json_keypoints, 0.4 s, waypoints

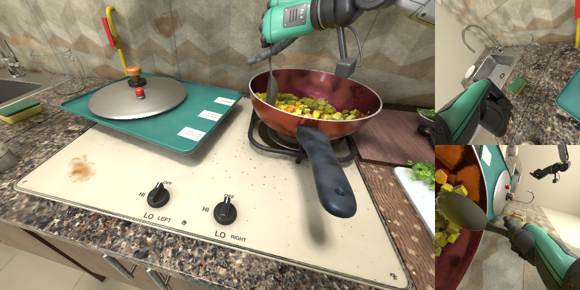R 720 -123 202, 89 3 -46, -4 100 0, 0, tips 62 97 78, 23 46 56, 5 44 53, -13 42 48, -29 41 49. L 617 517 196, -2 0 -100, -71 -70 2, 0, tips 21 -44 81, 18 -48 124, 6 -44 74, -10 -40 66, -22 -38 60. Base. Head 0 24. Camera 218 0 304, 76 0 -65, 0 -100 0
{"right": {"points": [613.6, -126.5, 257.4, 720.4, -132.8, 202.1, 719.7, -112.9, 202.0], "thumb": [62.2, 97.5, 78.2], "index": [22.8, 45.9, 56.3], "middle": [4.7, 44.2, 52.6], "ring": [-12.9, 42.3, 47.6], "little": [-29.1, 40.8, 48.6]}, "left": {"points": [619.7, 517.1, 316.0, 609.9, 510.1, 196.2, 624.1, 524.2, 195.9], "thumb": [21.4, -44.0, 80.6], "index": [17.7, -47.6, 124.5], "middle": [6.1, -43.8, 74.4], "ring": [-9.8, -40.0, 66.1], "little": [-21.8, -38.5, 59.8]}, "base": [0.0, 0.0, 0.000], "head": [0.001, 0.420]}

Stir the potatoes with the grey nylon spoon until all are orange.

{"right": {"points": [579.9, -155.9, 253.1, 686.6, -162.7, 197.8, 686.0, -142.7, 197.8], "thumb": [64.1, 95.4, 79.9], "index": [23.1, 47.6, 55.6], "middle": [4.7, 46.2, 52.9], "ring": [-12.6, 43.9, 46.4], "little": [-29.3, 41.5, 48.1]}, "left": {"points": [619.6, 517.1, 316.1, 609.8, 510.1, 196.3, 624.0, 524.1, 195.9], "thumb": [21.9, -44.6, 80.9], "index": [17.1, -47.2, 123.9], "middle": [6.1, -43.8, 74.3], "ring": [-9.8, -40.0, 66.0], "little": [-21.8, -38.5, 59.7]}, "base": [0.1, 0.1, 0.000]}
